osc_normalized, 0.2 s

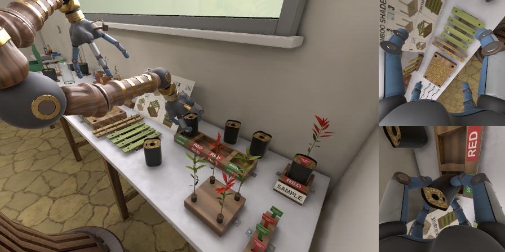R 737 -133 116, 52 -10 -85, -49 78 -39, 69, tips 0 -46 177, 44 -1 177, 0 42 177, -49 -1 178. L 519 204 367, 32 -3 -95, -31 -95 -8, 195, tips 0 110 179, 110 0 179, 0 -110 179, -110 0 179. Base. Camera 157 -636 561, 64 56 -53, 67 -74 2

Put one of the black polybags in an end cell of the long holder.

[-0.002, 0.000, -0.077, 0.000, 0.000, 0.000, 0.45, 0.000, 0.000, 0.000, 0.000, 0.000, 0.000, 0.000, 0.000, 0.000, 0.000, 0.000, 0.000, 0.000, 0.000, 0.000, 0.000, 0.000, 0.000, -1.00, 0.000, 0.000, 0.000, 0.000, 0.000, 0.000, 0.000, 0.000, 0.000, 0.000, 0.000, 0.000, 0.000, 0.000, 0.000]
